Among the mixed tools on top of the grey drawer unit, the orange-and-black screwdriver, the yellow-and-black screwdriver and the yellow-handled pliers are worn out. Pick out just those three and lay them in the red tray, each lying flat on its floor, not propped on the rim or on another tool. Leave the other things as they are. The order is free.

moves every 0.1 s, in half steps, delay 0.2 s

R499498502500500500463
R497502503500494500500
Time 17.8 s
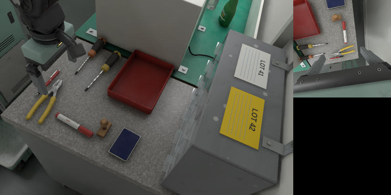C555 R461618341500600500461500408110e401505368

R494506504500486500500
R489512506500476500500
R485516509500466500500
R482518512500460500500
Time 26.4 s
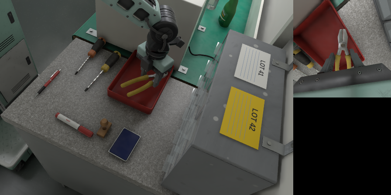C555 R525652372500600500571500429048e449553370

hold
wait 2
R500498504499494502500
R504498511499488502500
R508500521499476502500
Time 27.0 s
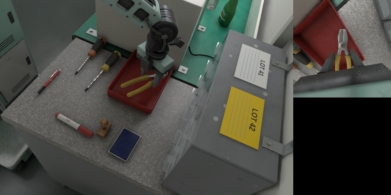C555 R525652371500600500571500429048e449553370

R510504526498470499500
R509530524498472499500
R506556516500480500500
R503566508
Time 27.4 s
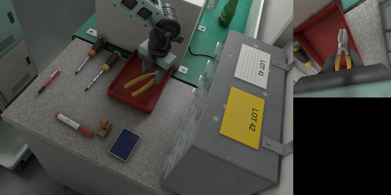C555 R526653375500600499581500441048e450555371

R499558502
R499538502
R498524499499500497510
R499508502501500498506
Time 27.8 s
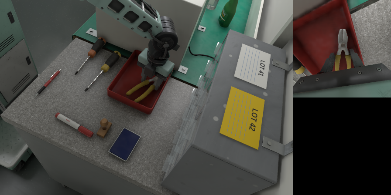C555 R527665376499600500584500446048e453563371

R497500501500500500500
hold
hold
hold
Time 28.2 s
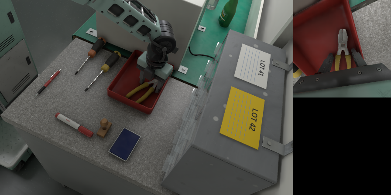C555 R527667377500600500584500446058e454564371

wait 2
R498466499
R495434502
R475410517500498500500
R445420535500496500500
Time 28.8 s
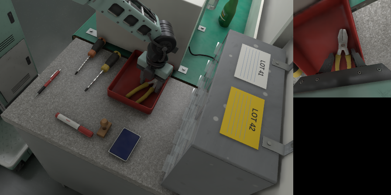C555 R527666377500600500584500446054e454564371

R418444552500494500500
R400472559500492500497
R392492566499490502500
R390496567499490502500
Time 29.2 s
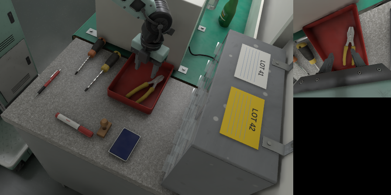C555 R519651382501600500586500448054e447547373

R389498569500490500500
R390498567500492500500
R390502567500492500500
R392504566501492503500
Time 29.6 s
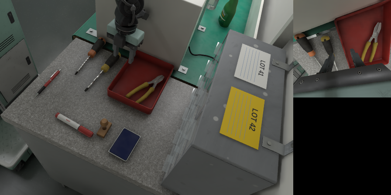C555 R498650394500600499589499454051e439532378

R404510558501492503500
R418516552499492502500
R443522536500494500500
R467524520
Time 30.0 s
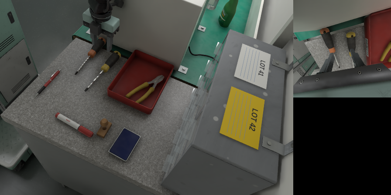C555 R478652407500600500591500458051e432524386

R486518507
hold
R497500501
hold
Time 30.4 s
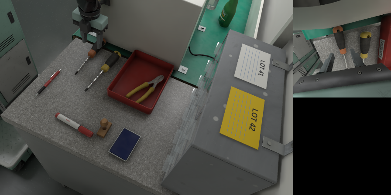C555 R471656412500600500592500461051e432524391

hold
R501518503
R503536503
R503550503
R501546503
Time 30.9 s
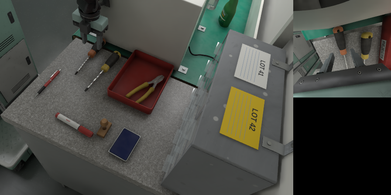C555 R471658412500600500592500461051e432525391

R499536502
R497522501
R498510499
hold
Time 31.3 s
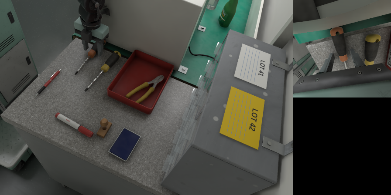C555 R471666412500600500592500461051e438531393

hold
R499498502500500500460
R499498502500500500460
R499498502500500500460
hold
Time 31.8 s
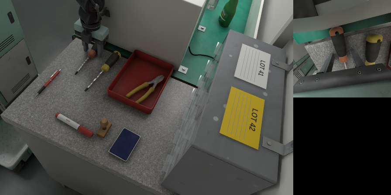C555 R471667412500600500592500461051e438532394

R497498501500500500471
hold
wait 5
R497464497
R500432491
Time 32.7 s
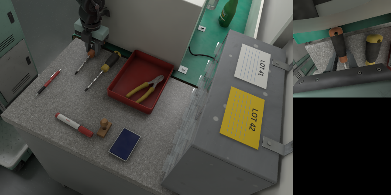C555 R471667412500600500592500461028e438532394

R520412478
R548418466
R580444457500502500500
R602472451
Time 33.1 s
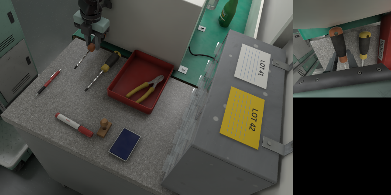C555 R473655409500600500592500461028e433525390

R615496448500502500500
R615500448500504500500
R604502452
R589502461
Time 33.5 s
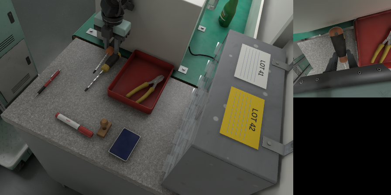C555 R493650400500600500592500460028e436529381

R565502472
R546500481
R522498490
R509498495
